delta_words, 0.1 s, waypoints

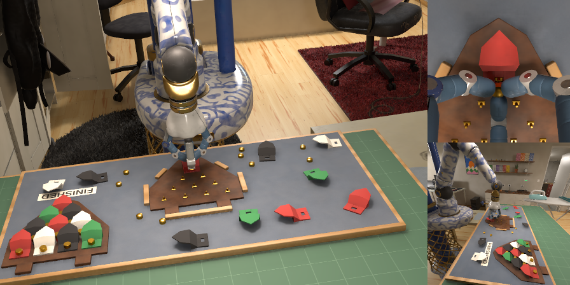R -105 665 1109, -1 99 11, 92 5 -39, 8, tips 0 -13 131, 10 6 132, -10 6 132. Base. Camera 707, -4 49 87, 100 8 0

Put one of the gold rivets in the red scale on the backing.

R right 1 down 3 away 1 tipaway 0 close 8t500511492i485492488m516491487 B500500500
